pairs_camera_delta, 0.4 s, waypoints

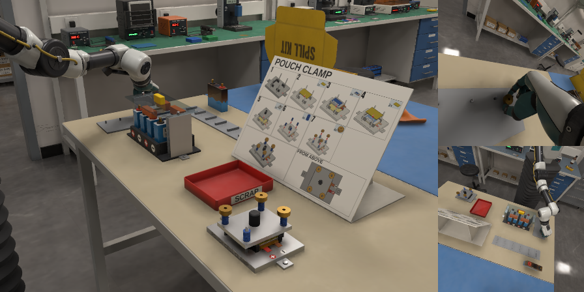R -263 -117 1525, 1 92 40, 3 -40 92, 13, tips 15 26 124, 15 65 126, 7 44 75, -10 40 66, -21 39 59. Base. Camera 514, -1 -92 -40

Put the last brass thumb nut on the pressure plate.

position x=+0 y=-16 z=-7 grip=-13 thumb thumb_x=+0 thumb_y=+8 thumb_z=-2 index index_x=+1 index_y=-9 index_z=-3 middle middle_x=+0 middle_y=+0 middle_z=-4 ring ring_x=+0 ring_y=+0 ring_z=-3 little little_x=+1 little_y=+0 little_z=-4 | base forward=+0 left=+0 turn_left=+0.0
